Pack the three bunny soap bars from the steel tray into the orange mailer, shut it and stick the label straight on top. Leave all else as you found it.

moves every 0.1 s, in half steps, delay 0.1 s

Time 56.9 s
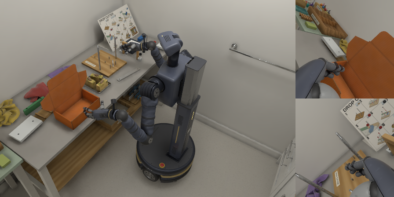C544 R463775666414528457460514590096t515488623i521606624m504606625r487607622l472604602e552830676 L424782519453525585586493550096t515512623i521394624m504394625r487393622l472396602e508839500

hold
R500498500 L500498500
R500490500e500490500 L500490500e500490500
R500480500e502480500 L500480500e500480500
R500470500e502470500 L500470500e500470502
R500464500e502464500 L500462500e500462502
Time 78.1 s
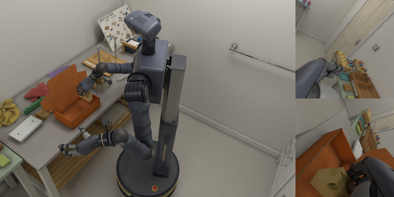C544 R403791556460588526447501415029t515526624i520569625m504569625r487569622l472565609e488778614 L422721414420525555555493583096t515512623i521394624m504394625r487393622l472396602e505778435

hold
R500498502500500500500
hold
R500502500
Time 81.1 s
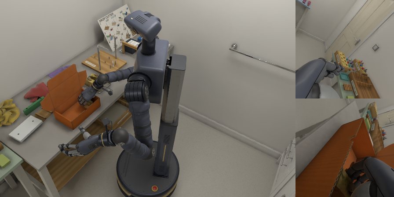C544 R403812557460588527445500417044t515517624i521576625m504576626r487576622l472579609e496781612 L422721414420525555555493583096t515512623i521394624m504394625r487393622l472396602e505778435

R507426525501494494500
R517428550501490487500
R527452578501486485500e501462571
R534478599499482488500e531454589
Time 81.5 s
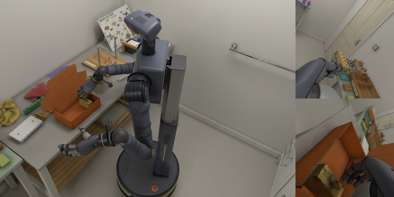C544 R405798562463589526448503415044t515517624i521576625m504576626r487576622l472579609e492777619 L422721414420525555555493583096t515512623i521394624m504394625r487393622l472396602e505778435

R538488609498480498500
R538488609496480511500
R536486609493482516500
R532486610491484516500
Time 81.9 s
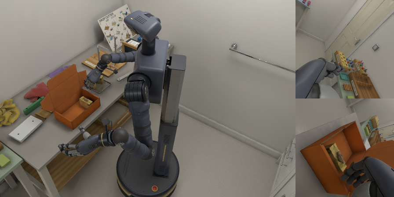C544 R413794584460590519461502408044t515517624i521576625m504576626r487576622l472579609e504764639 L422721414420525555555493583096t515512623i521394624m504394625r487393622l472396602e505778434

R523486610492486512500e568392571
R514488612493490508500e548402551
R503492610492494502500e529428533
R496502603493496497500
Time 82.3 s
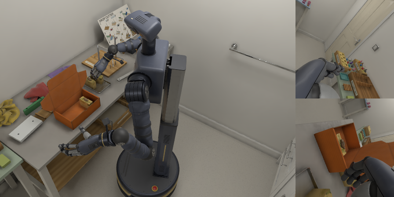C544 R418791607450586510471494404044t515517624i521576625m504576626r487576622l472579609e520741655 L422721414420525555555493583096t515512623i521394624m504394625r487393622l472396602e505778434

R491524572493496497500
R488542537
R491534514
hold
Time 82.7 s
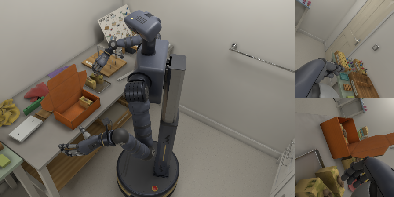C544 R417795623450587504473489404044t515517624i521576625m504576626r487576622l472579609e521741655 L422721414420525555555493583096t515512623i521394624m504394625r487393622l472396602e505778434

hold
hold
hold
hold
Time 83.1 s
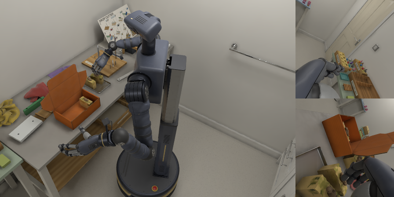C544 R416797624451587505473490404044t515517624i521576625m504576626r487576622l472579609e521742655 L422721414420525555555493583096t515512623i521394624m504394625r487393622l472396602e505778434

R491524498503498497500
R485546495507496496500
R483552497508498498500
R488546501
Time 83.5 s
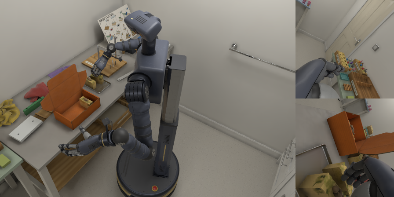C544 R414803623452587507475493403044t515517624i521576625m504576626r487576622l472579609e518745653 L422721414420525555555493583096t515512623i521394624m504394625r487393622l472396602e505778434

R490542500
R492538500
R496524501
hold
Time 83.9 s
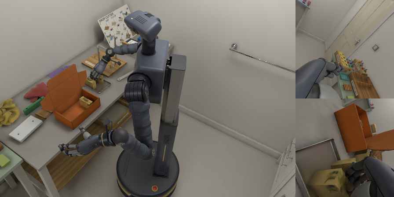C544 R412812623452587508475494403044t515517624i521576625m504576625r487576622l472579609e515752649 L422721414420525555555493583096t515512623i521394624m504394625r487393622l472396602e505778434

hold
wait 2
Rt500506500i500496500m500495500r500495500l500496500
Rt500507500i500489500m500489500r500494500l500489500
Ri501493500m500495500r500494500
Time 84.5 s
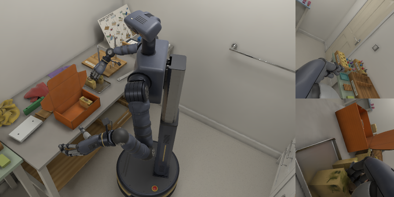C544 R412812624452587508475494403042t515518624i520575625m504575625r487576622l472578609e515752649 L422721414420525555555493583096t515512623i521394624m504394625r487393622l472396602e505778434

Rt500505500i501495500m500494500r500494500l501495500
Rt500505499i500498499m500498499r500492500l501496500
Rt501513497i499494498m500496498r501495499
Rt502521494i499490497m500495498l500497500
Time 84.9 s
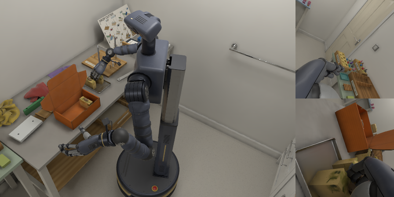C544 R412812623452587508475494403031t515522625i521568626m504569626r487568622l473568609e515752649 L422721414420525555555493583096t515512623i521394624m504394625r487393622l472396602e505778434

Rt501523493i500489497r501496499
R500496500t501522494m501494498r500497499l500499500
R500470500i500488497l500499500
R502438498500502498500t500521494r500496499
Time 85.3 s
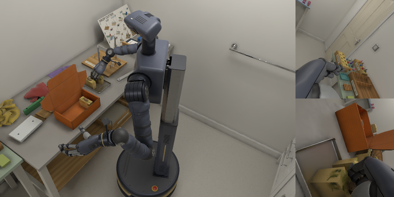C544 R412812623452587508475495403029t516524624i521568625m504568625r487568622l473565609e515752649 L422721414420525555555493583096t515512623i521394624m504394625r487393622l472396602e505778434

R510418481499508496500r500497499
R524414460499512494500
R536426437496516493500
R540444420496520493500
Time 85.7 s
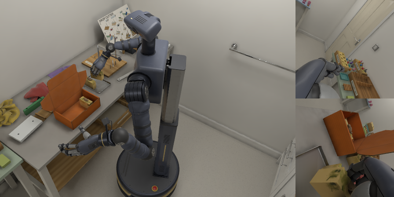C544 R415797620455589510469495405029t516524624i521568625m504568625r487567622l473565609e517742655 L422721414420525555555493583096t515512623i521394624m504394625r487393622l472396602e505778434

R531460407495520497500
R517470398497516503500
R498480394497512507500
R482484396496508511500
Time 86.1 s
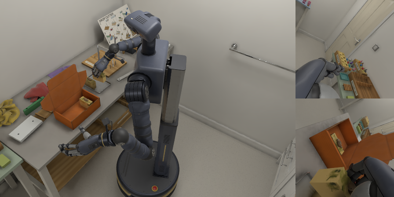C544 R421788600458590513457494410029t516524624i521568625m504568625r487567622l473565609e518742655 L422721414420525555555493583096t515512623i521394624m504394625r487393622l472396602e505778434

R470490396499506515500
R464496397501506514500t498521494
R458498399500504510500e442592402
R454500401501504506500
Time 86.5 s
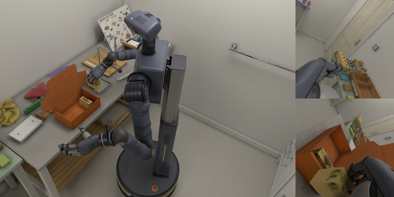C544 R415785578451586515453489412029t516524624i521568625m504568625r487567622l473565609e509764639 L422721414420525555555493583096t515512623i521394624m504394625r487393622l472396602e505778434

R451502404502506502500
R447506405503506495500
R443508408504506491500
R445514416506506491500
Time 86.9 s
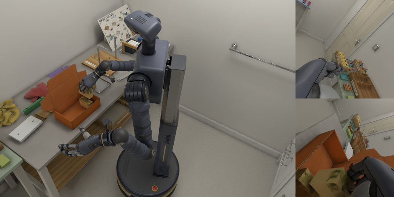C544 R403786557451585519449490414029t516524624i521568625m504568625r487568622l473565609e492777618 L422721414420525555555493583096t515512623i521394624m504394625r487393622l472396602e505778434

R460526437504504491500
R478534462503504493500
R491524486
hold
